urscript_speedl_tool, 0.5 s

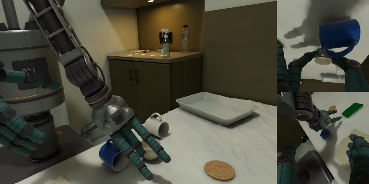R -305 194 530, 66 66 34, 5 41 -91, 202, tips 0 -119 232, 37 116 235, 0 116 235, -37 116 235. L -41 409 624, 40 90 15, -48 7 87, 32, tips 0 32 231, 37 -159 212, 0 -28 234, -37 -162 208. Camera 952, -2 29 96, 100 7 0

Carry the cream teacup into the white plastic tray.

speedl(in_tool([0.000, 0.000, 0.000, 0.00, 0.00, 0.00]), a=5) # right
rq_move(0) # right
set_thumb([0.000, 0.000, 0.000]) # right
set_index([0.000, 0.000, 0.000]) # right
set_middle([0.000, 0.000, 0.000]) # right
set_ring([0.000, 0.000, 0.000]) # right
speedl(in_tool([0.002, 0.001, 0.038, 0.00, 0.00, 0.00]), a=5) # left
rq_move(234) # left
set_thumb([0.000, -0.007, -0.002]) # left
set_index([0.000, 0.002, 0.002]) # left
set_middle([0.000, 0.015, -0.004]) # left
set_ring([0.000, 0.005, 0.004]) # left
